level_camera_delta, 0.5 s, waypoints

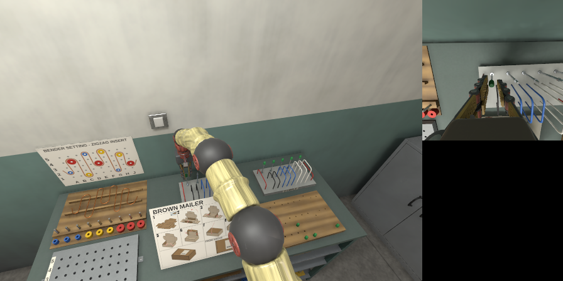R -136 907 719, 0 100 -1, 97 0 25, 23. Base. Camera 1897, 0 67 74, 100 0 0

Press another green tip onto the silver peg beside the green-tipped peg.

R500460500501499501500 B500500500
